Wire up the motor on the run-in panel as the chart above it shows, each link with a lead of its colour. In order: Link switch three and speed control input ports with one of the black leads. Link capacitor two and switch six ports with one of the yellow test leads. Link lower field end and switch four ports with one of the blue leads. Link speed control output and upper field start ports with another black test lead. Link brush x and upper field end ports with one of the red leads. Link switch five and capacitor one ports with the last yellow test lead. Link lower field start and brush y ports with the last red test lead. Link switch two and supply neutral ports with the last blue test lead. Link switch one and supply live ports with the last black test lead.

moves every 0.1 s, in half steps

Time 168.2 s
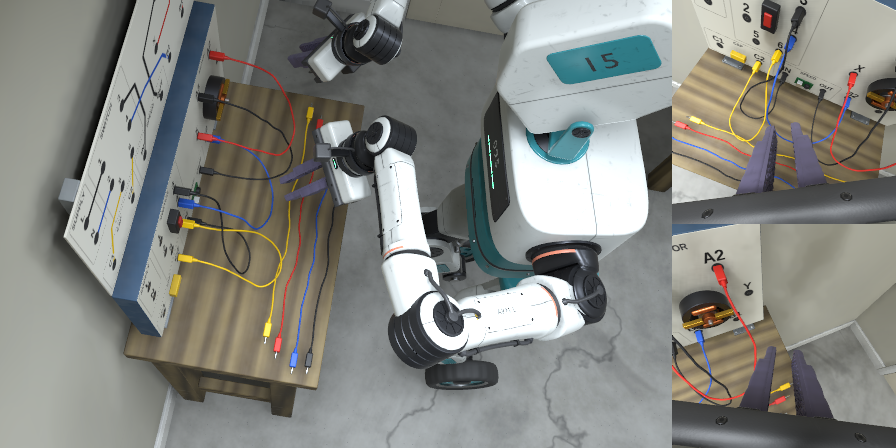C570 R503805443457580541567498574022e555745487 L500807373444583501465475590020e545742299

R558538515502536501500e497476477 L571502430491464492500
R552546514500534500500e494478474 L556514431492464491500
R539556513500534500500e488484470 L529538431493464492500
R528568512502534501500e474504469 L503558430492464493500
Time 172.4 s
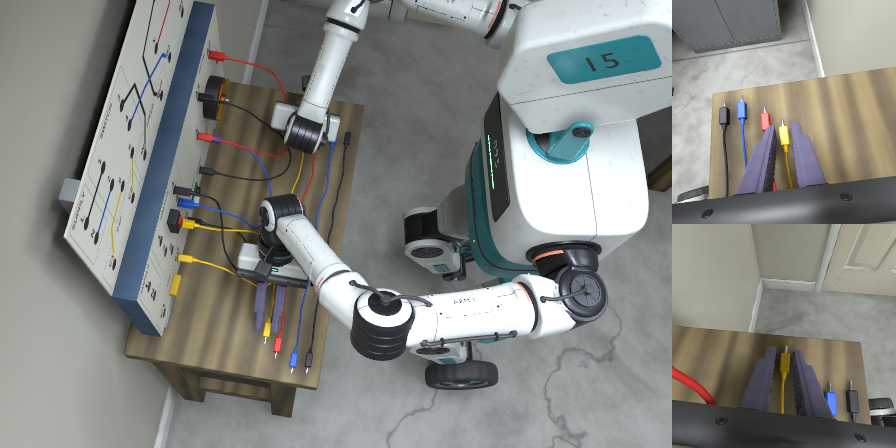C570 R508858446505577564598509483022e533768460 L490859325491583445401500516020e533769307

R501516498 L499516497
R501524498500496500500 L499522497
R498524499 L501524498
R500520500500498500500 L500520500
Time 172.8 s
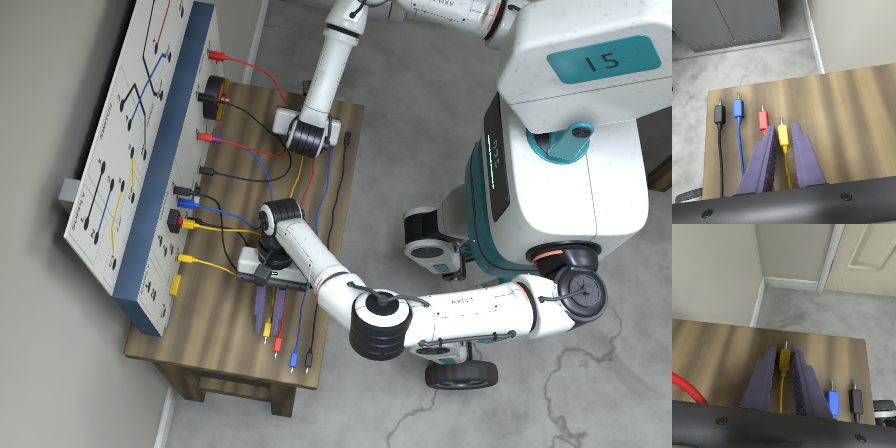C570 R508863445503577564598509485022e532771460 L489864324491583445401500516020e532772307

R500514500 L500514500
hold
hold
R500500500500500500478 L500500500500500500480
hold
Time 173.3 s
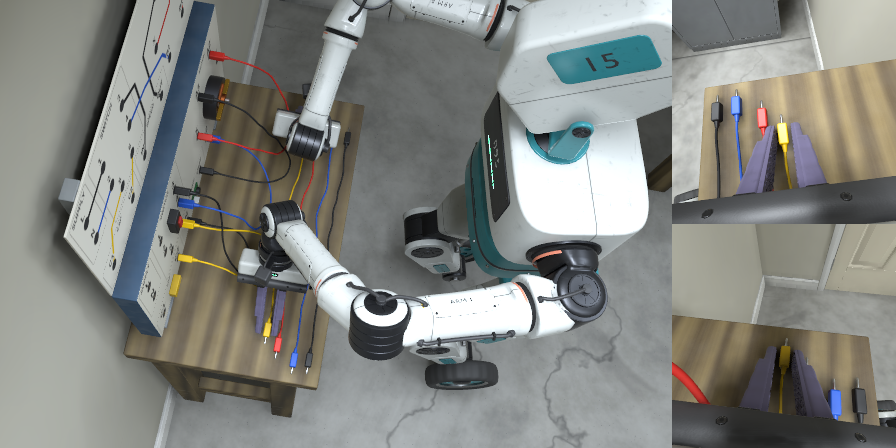C570 R508864445503576564599508485022e532772459 L489865324491583445401500516020e532773308

hold
hold
hold
hold
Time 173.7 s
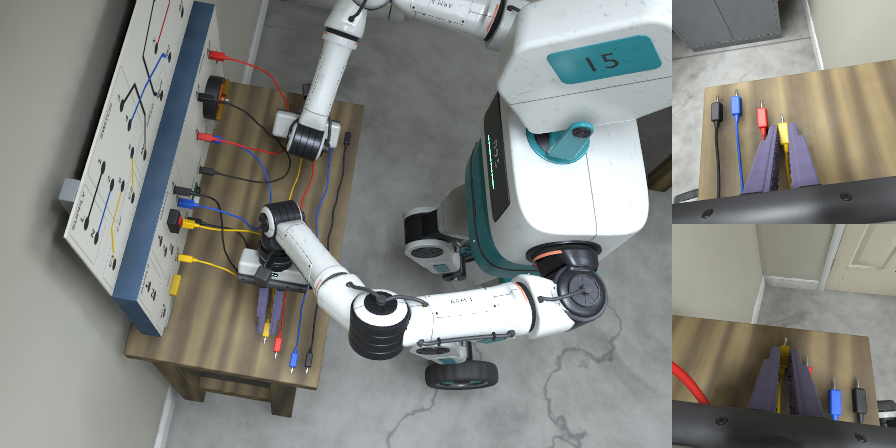C570 R508864445503576564599508485012e532772459 L489865324491583445401500516012e532773308

hold
hold
R500494500 L500492500
R500486500 L500484500
R504474500500498500500 L502474501
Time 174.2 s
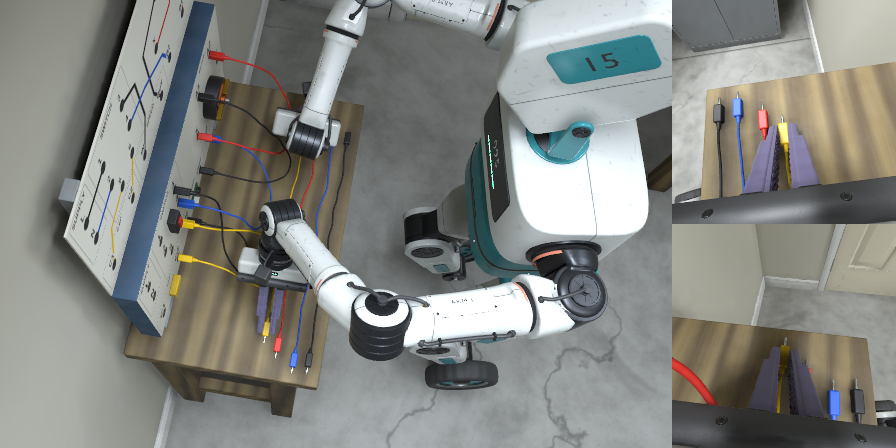C570 R508862445503576564599509485012e532771459 L489863324491583445401500516012e532772307

R511464502499494502500 L506466501500502500500
R524456498498488503500 L515460502500506500500
R537450492497480505500 L525458501500512500500
R538452474496472507500 L524462498500520500500
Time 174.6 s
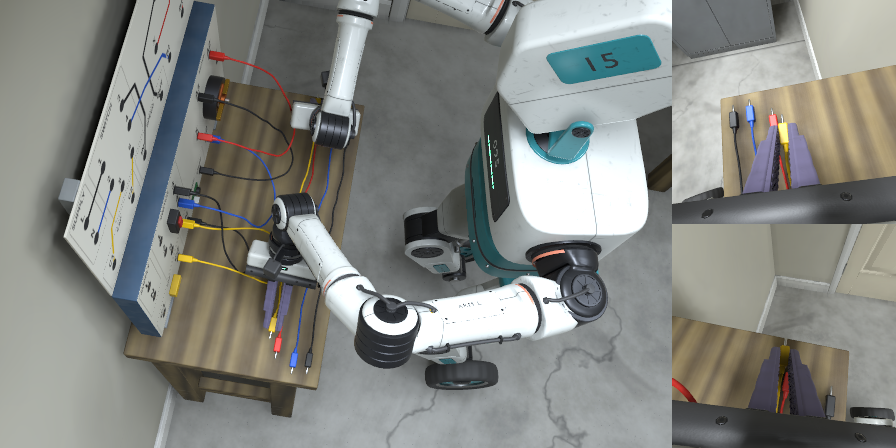C570 R513854444494578563599511495012e535763464 L493855325488583445402500521012e534766303

R532460454495468509500 L520470493500528500500
R521468431495466509500 L513480489499532497500
R513474417494466506500e495474453 L508486486499536497500
R509476413494466506500e495474449 L505488484500538500500
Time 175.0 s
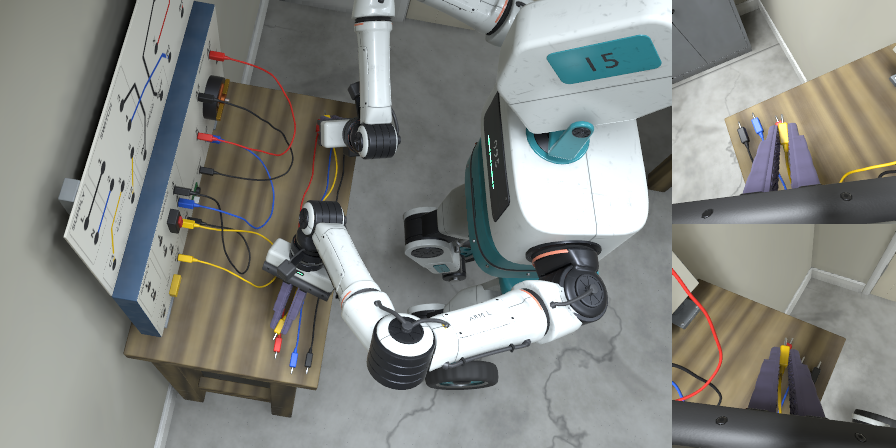C570 R518845428471579554595519523012e535756459 L496850322474583451412500548012e538760295

R509476413493466508500 L505488484500536500500
R511476414492466509500 L505488487501536498500
R508476414492466509500 L505488487501536498500e531478455
R508476414493464508500 L506488485500536500500
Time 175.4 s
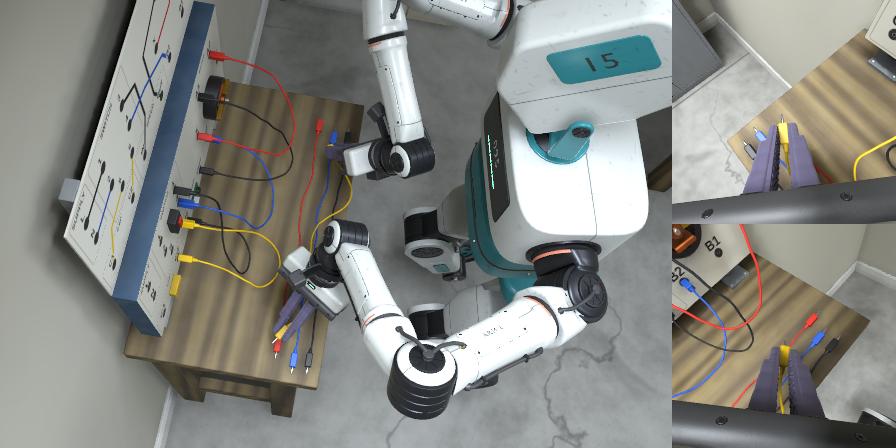C570 R520840409453579540584527546012e535752448 L497847319461583461429500570012e544755285

R509476413493464508500 L506488485500538500500e538498443
R506476413494466510500 L504488486501538498500e541516434
R505476412494466510500 L503488488501536498500e543516437
R493474413493466508500 L502492489500536500500e543518446
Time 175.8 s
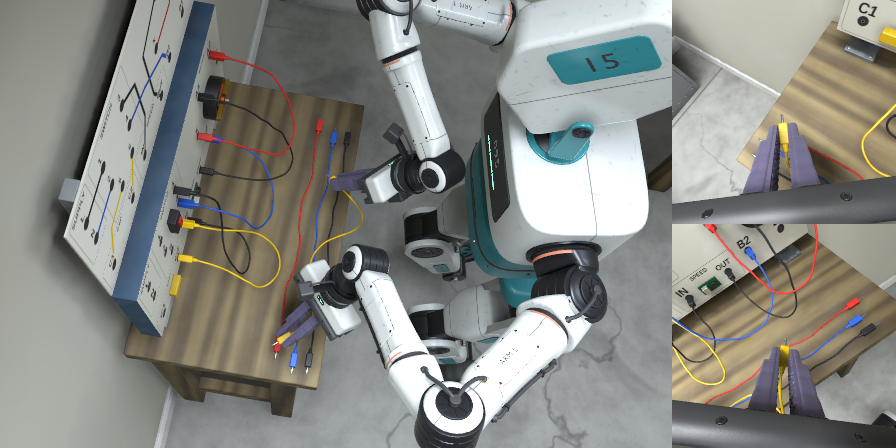C570 R522834389439577522567535566012e536749437 L498845316452584474452500588012e553756271

R480472412493466508500 L499494490499536502500e545524447
R466470411493468508500 L493498492500534500500e542526452
R457470410493468508500 L491500492500534500500
R453470410493468508500 L490500494500534500500e542518464
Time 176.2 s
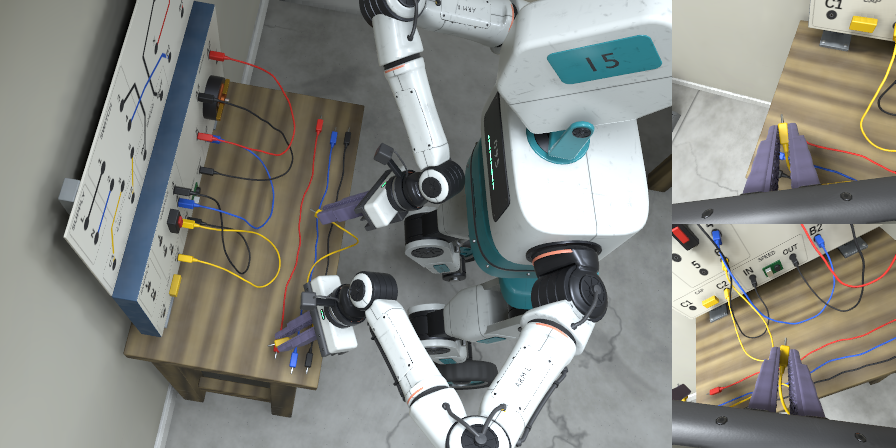C570 R515828372433574505550540577012e537747433 L497844315447584486474500597012e563761261

R453468410492468509500 L491502495500534500500e541530466
R454468408492470509500 L491502495500534500500
R453468410493470508500 L490502494500532500500
R449474420493470508500 L483502497500530500500
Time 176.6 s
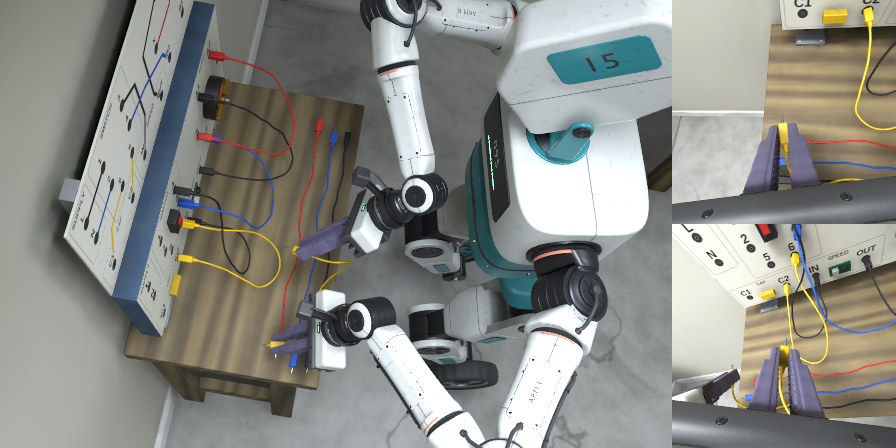C570 R503820349430569483525547584012e537747430 L494844313445584501503500600012e572766254

R444480433493474508500 L476502502500528500500e511514493
R434494462497482505500 L457502510500520500500e484514507
R425506489498490503500 L439502518500510500500
R419516513497496501500 L425502526500504500500
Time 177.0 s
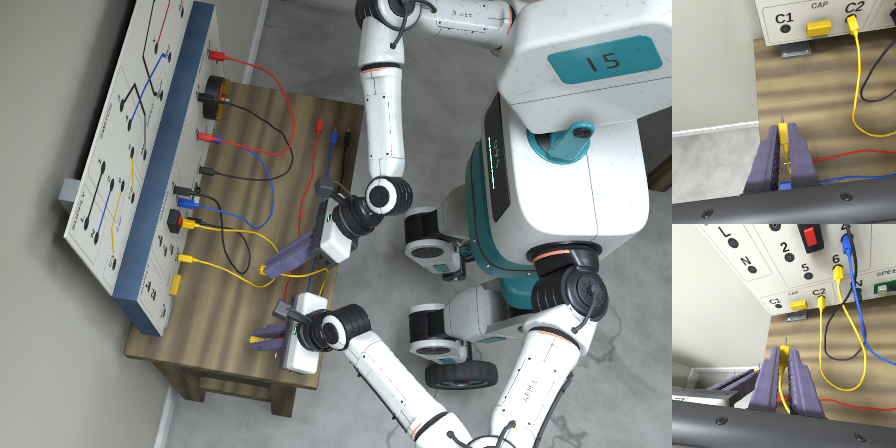C570 R488820342430566473514549586012e535751431 L483845316446584508515500599012e569768255

R416522525 L417502528500502500500
R415522527 L415502527
R417522523 L416502525
R420522523 L420500525
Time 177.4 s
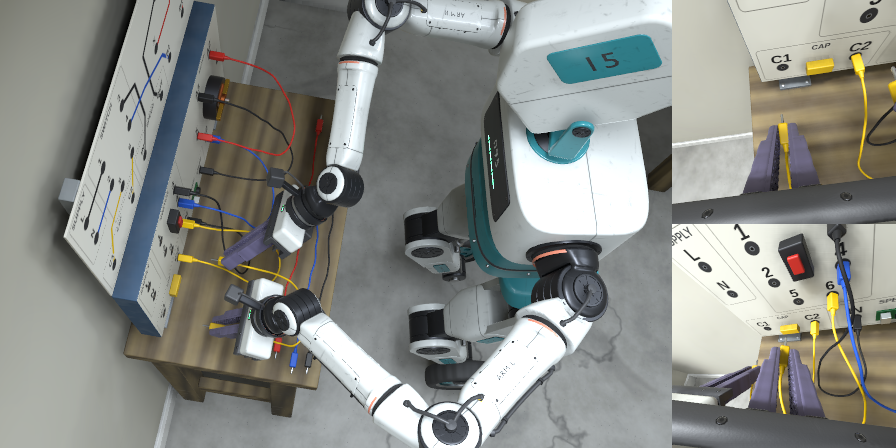C570 R469825348430566473514550586012e533757436 L464846322447584509516500599012e555767266

R426520524 L425500526
R445514519 L442500520e462500545
R465508512 L464500514
R484502504 L483498506
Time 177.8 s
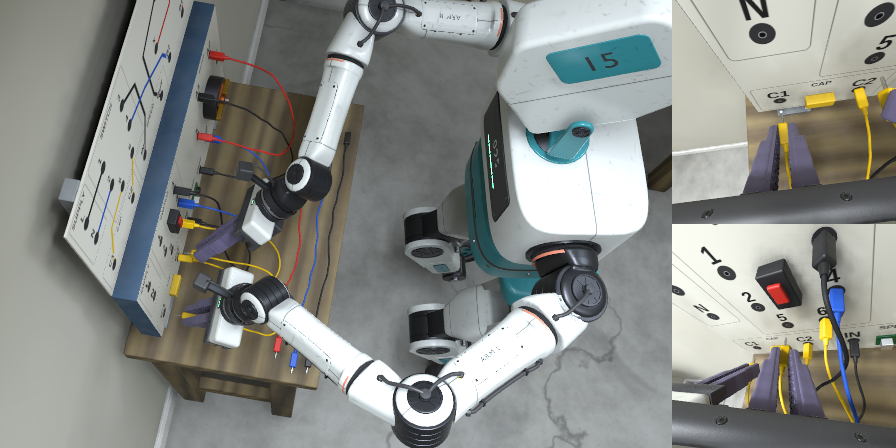C570 R458827351430566473514550586012e531762437 L453846326447584509516500599012e547768275

hold
R500500500
hold
R499500502 L498500499
R490500501 L491500499
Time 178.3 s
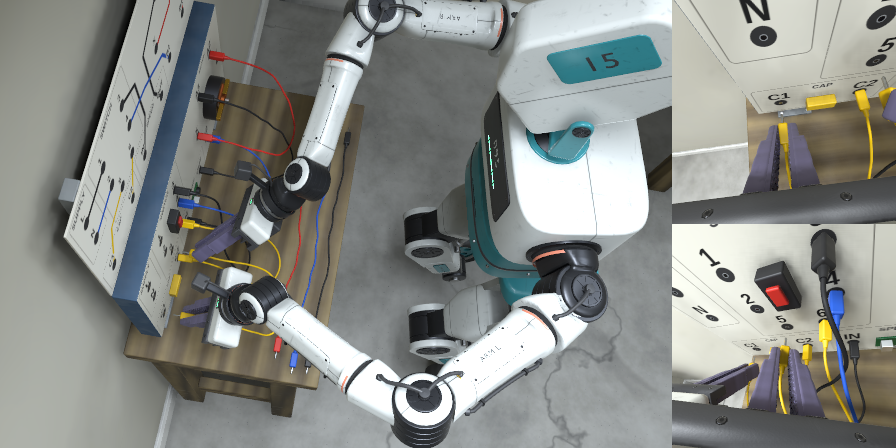C570 R458827351430566473514550586012e531762437 L453846326446584509516500599012e546768276

R482500503 L483502502499500502500
R480502502 L480500502
R480500502500498500500 L482500503
R482498503 L482500503
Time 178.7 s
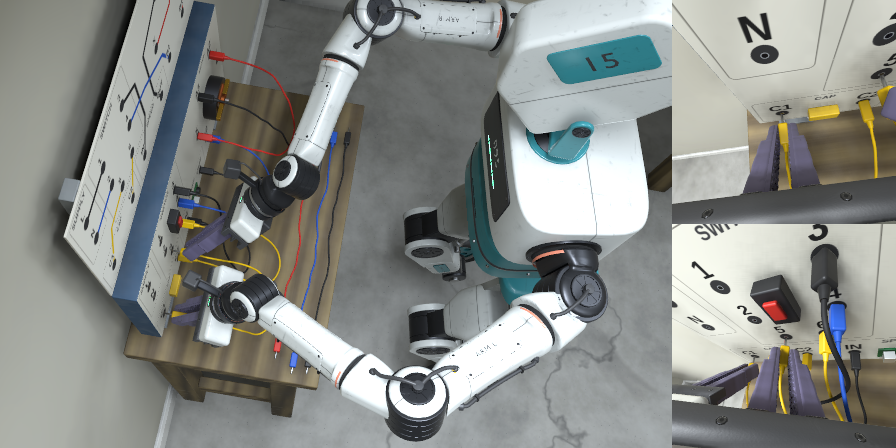C570 R453828352430566472513550586012e531763436 L449846327446584508516500599012e544769278

R482498503 L482500503
R479500504 L478500501501500503500
R472500505501502503500 L473500503
R469500505 L470500504500500504500
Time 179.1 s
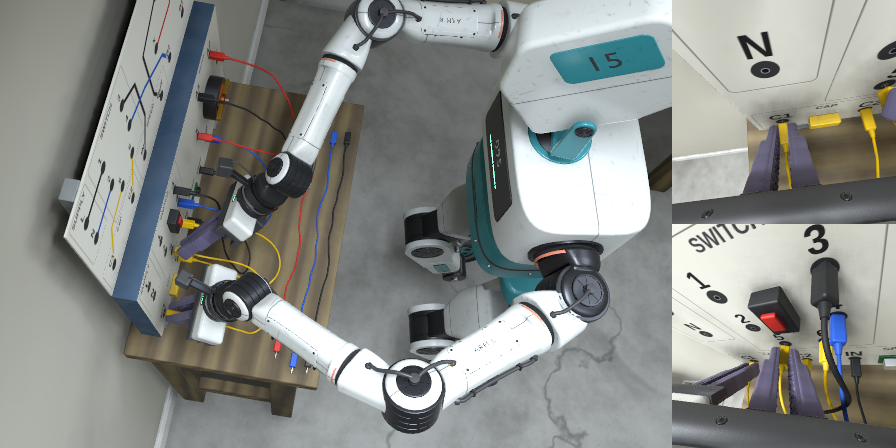C570 R451828352431567473514549586012e531765436 L446846327446584509516500599012e543770281

R462502506500504504500 L463500504500500507500
R466502506499502506500 L468500503
L468500503
hold
hold
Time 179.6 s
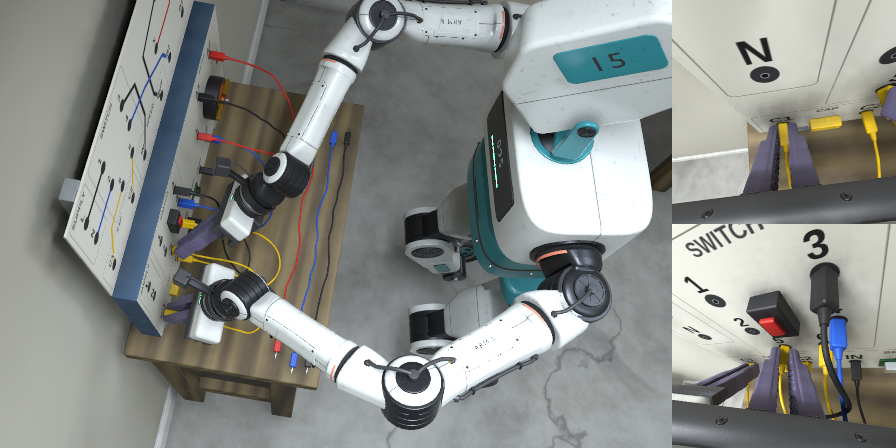C570 R450828352431567472513550586012e531765435 L445846327446584508516501599012e542771282

R483500502500502504500e501492494 L481500501501500505500
R493500500501502503500 L494500499502500504500
R500500500499500502500 L501500498501500503500
R507500500 L505500499
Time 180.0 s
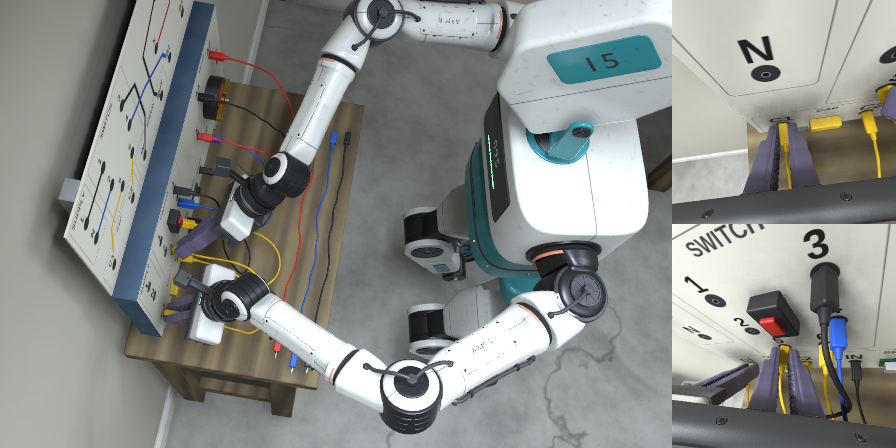C570 R450828352431566472513550586012e531764436 L445846327445583509516500599012e542770281

R506500497 L506500497500500500500
R506500497
L507500495
hold
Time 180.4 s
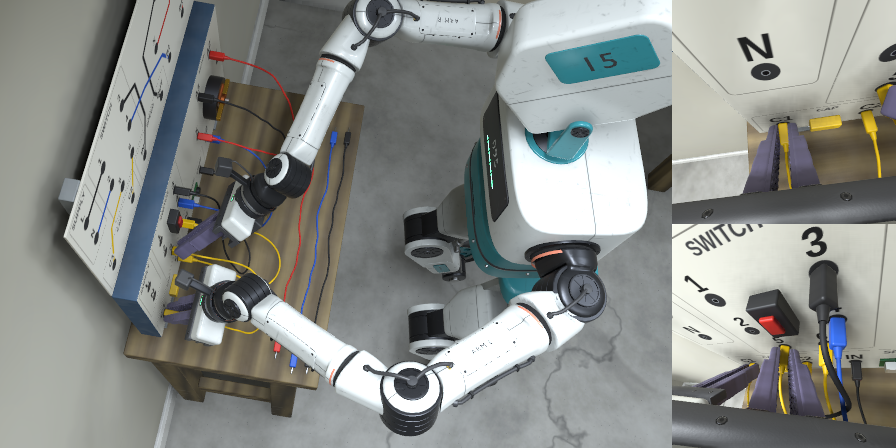C570 R450828352430566472513550586012e531764436 L445846327445583509516500599012e543770280

R506500497501500498510 L507500495499500497510
R504500498 L505500496499500497509
R501500498 L502500497
hold
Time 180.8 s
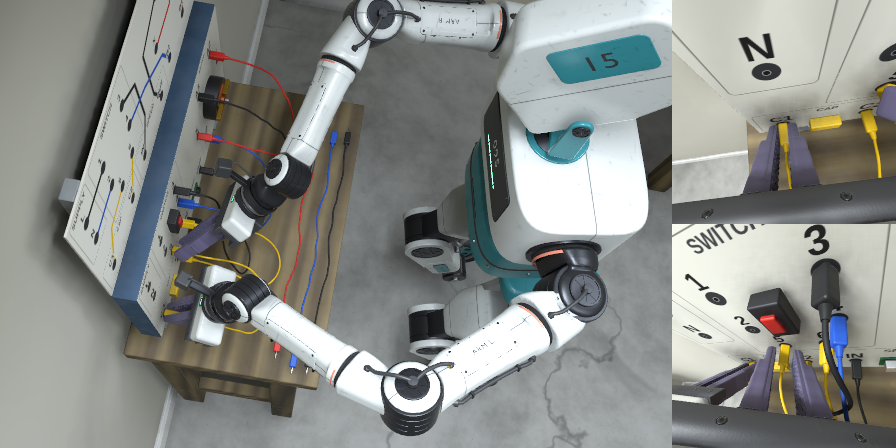C570 R450828352430566473514550586022e531764435 L445846327445583510517500599012e543770280

hold
R503500502 L503498502
R506500501 L505498503
R510494503 L509494501
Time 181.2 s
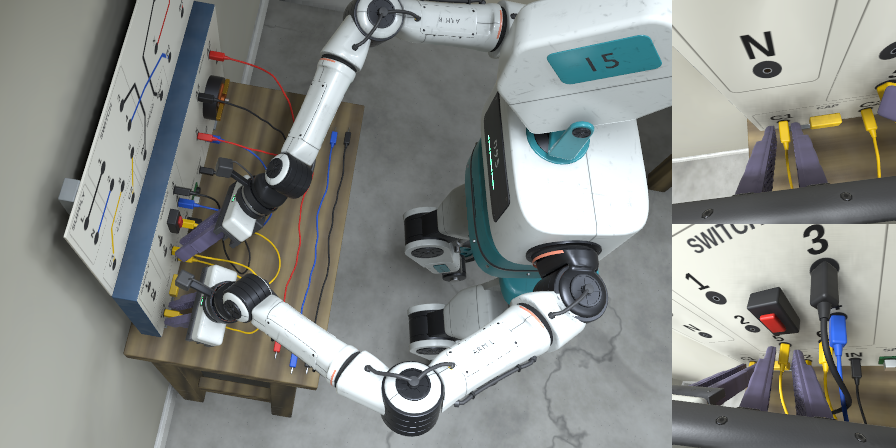C570 R451828352430566472514550586022e531763435 L446846327446583509516500599021e543770280

R514490504 L511488497
R526482503 L518476497
R537476501 L526466494
R553472489 L532454489
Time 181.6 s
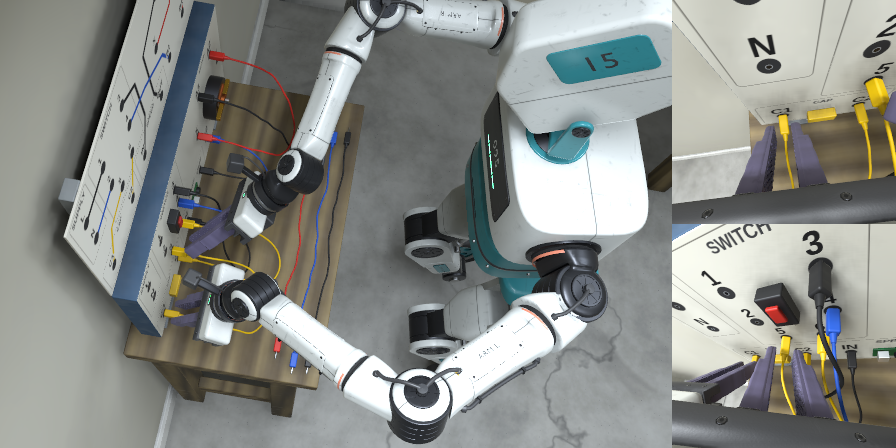C570 R455825353430566472513550586022e532760438 L450842327446583509516500599021e546767277

R567470476 L534448485
R577468471501502498500 L536450482500496500500
R586466471501506498500 L537460480500494500500e531472474
R592462484502512497500 L540478479500490500500
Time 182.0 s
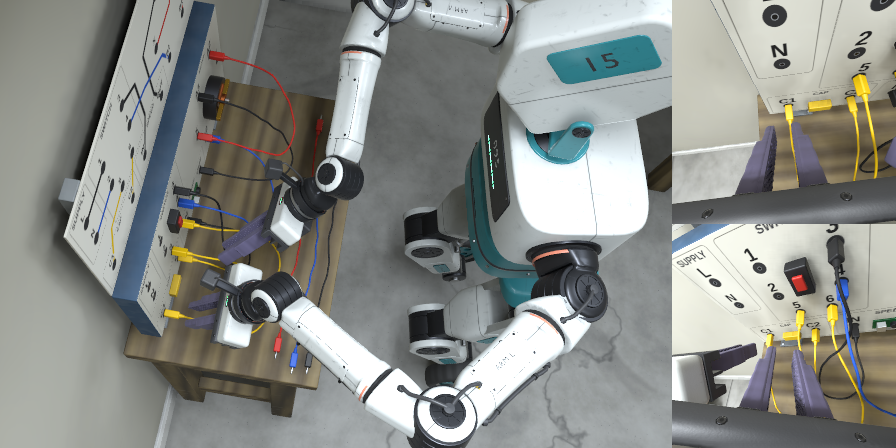C570 R471818348430567473515550586022e535752436 L457831323445583508514500599021e553761270

R594456497503518495500 L542496480500484500500
R594454506506520494500e529446470 L543508481499480502500
R593456510506522494500e531448470 L543512481501480503500
R590460516506522494500e530456471 L542514480501478503500
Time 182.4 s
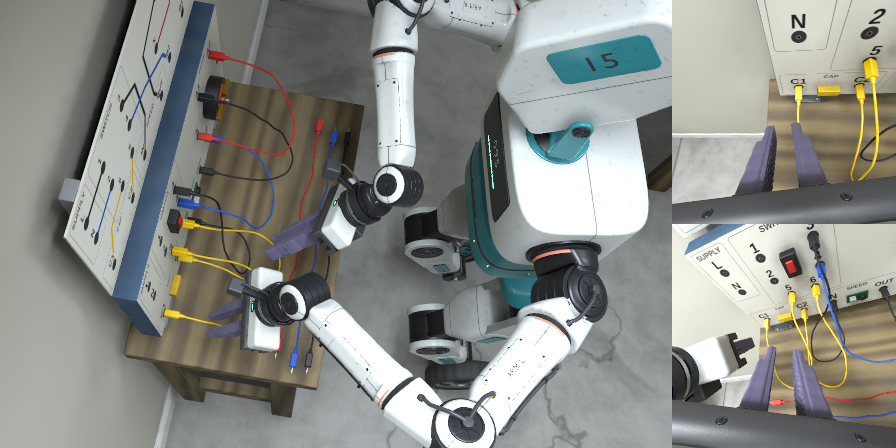C570 R494807348430570486529546584022e540741430 L468831318443582500500500600021e558760265

R584468523507522492500e528462475 L540516484500476500500
R568488542505526491500 L534518490500474500500
R554512559505528491500 L530518492499472502500
R537532575507528492500 L526518494501468503500
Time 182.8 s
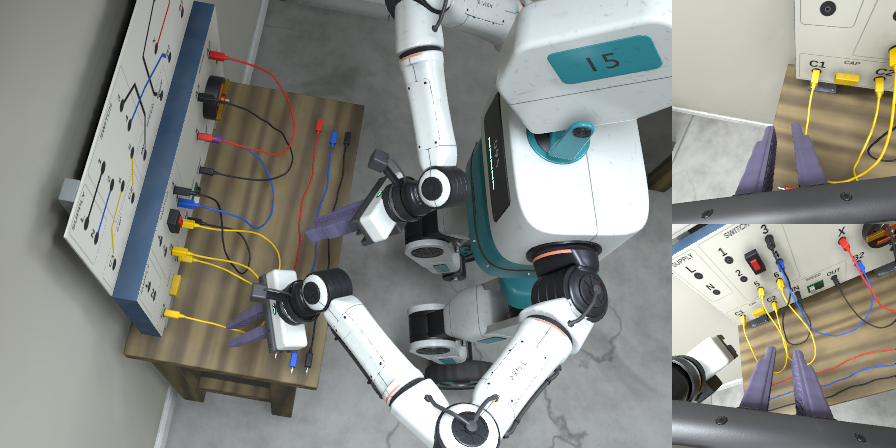C570 R510804357432573502547541578022e545735427 L476834315443581489480500598021e558760265

R526546587507528492500 L523518497500466504500
R523550592507530492500 L522520499500466504500
R525550593508530491500 L522520499501464503500
R526550591508528491500 L524518498501464503500
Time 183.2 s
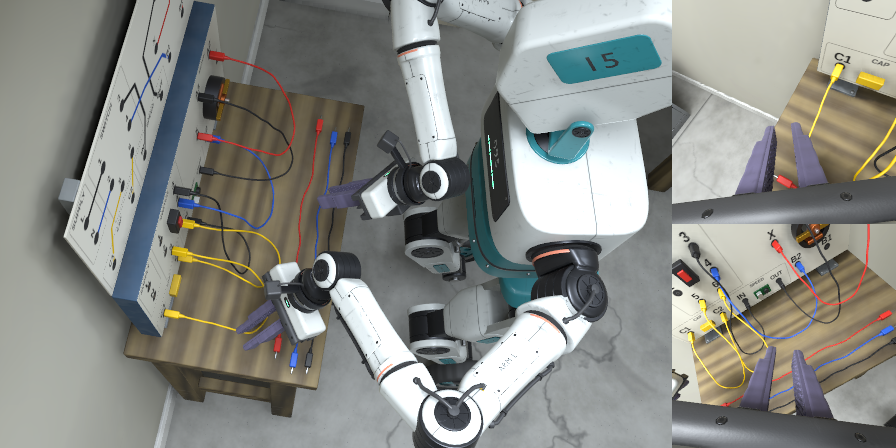C570 R516814377439576520565534568022e543736432 L481838315445579474455499589021e553761270

R524550590507530492500 L523518500501466503500
R525552588507530492500 L522520499499466502500
R525550588507530492500 L523518497499464502500
R526550591505530491500 L523518497501464503500
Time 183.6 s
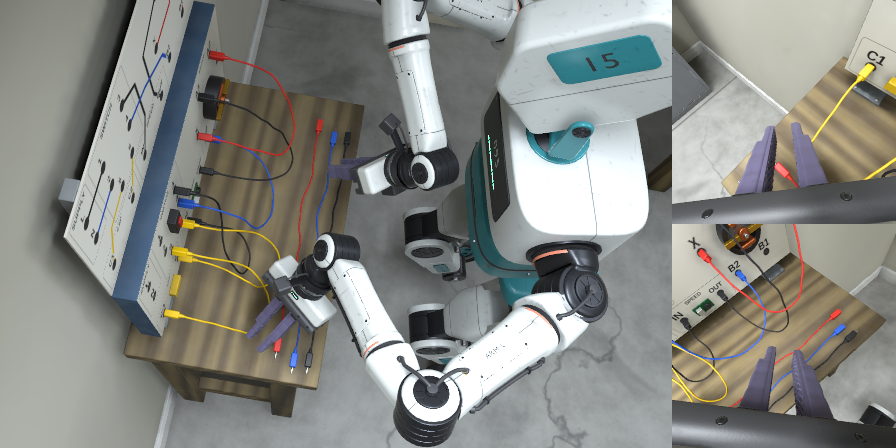C570 R522826397449578536580528553022e540740438 L486843314453578459433498574021e546763277

R526550591505528491500e491516536 L522518499500466504500
R524550590508528491500 L522520499500466504500
R520550588508530491500 L522520499501466503500
R509552579507530492500 L519522499501466503500
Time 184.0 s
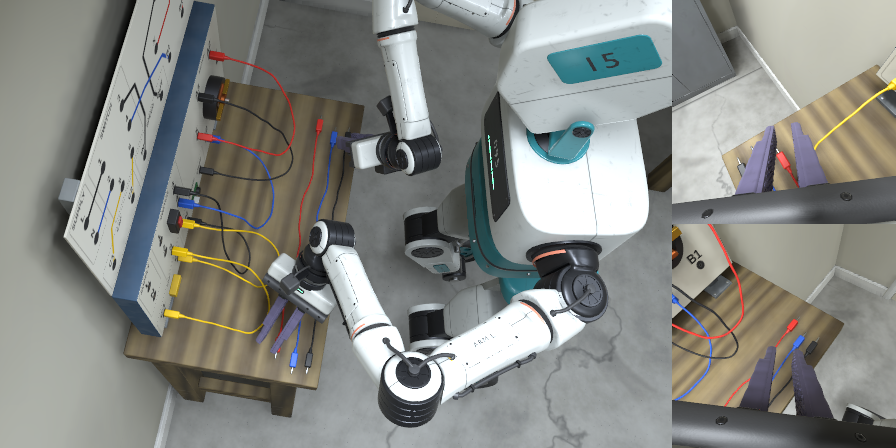C570 R527837417464579550592520534022e537745447 L491847314463577448416495553021e542766284

R494552570507528492500 L516526505501466503500
R477554560507530492500 L512530507501468503500e480516539
R461556551507530492500 L508532509501470503500e482520536
R453556545507528492500 L507530511501472503500
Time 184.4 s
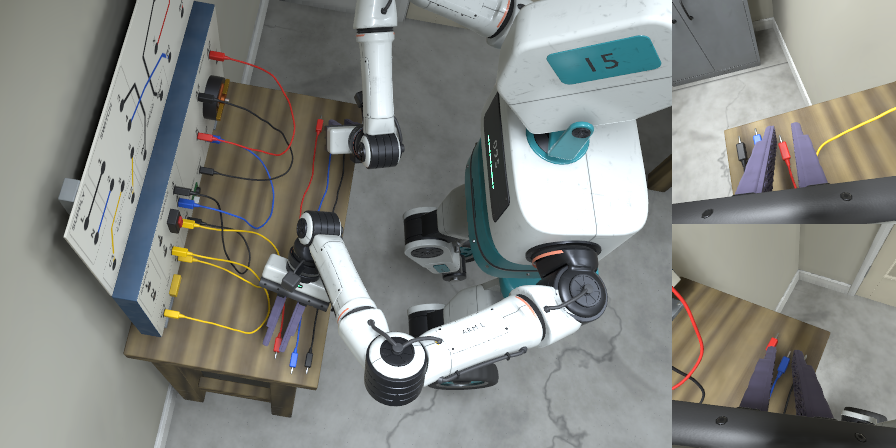C570 R522849431482578560598513513022e534754453 L494853315475577441405493531021e537771292

R455550541506526494500 L508530509501474503500
R466538531503518495500 L505524507501480503500
R477524519501510498500 L501514505499488502500
R491512508502506501500 L501506503
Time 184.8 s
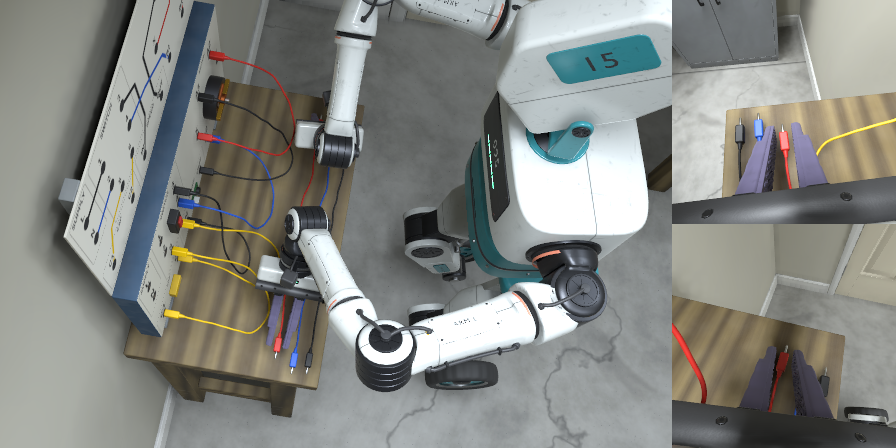C570 R514858438495576564600508498022e532762454 L495858317483576437402491515021e535776297

hold
hold
hold
hold
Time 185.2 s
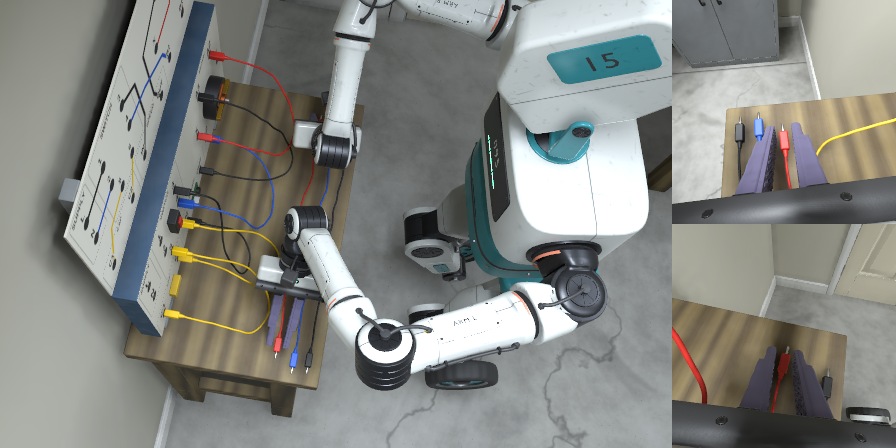C570 R514858438495576565600509497022e532763454 L495858317483576437402491515021e535776297

hold
R498506499 L500508500
R500514500 L500516500
R500522500 L500522500
R500526500 L500524500
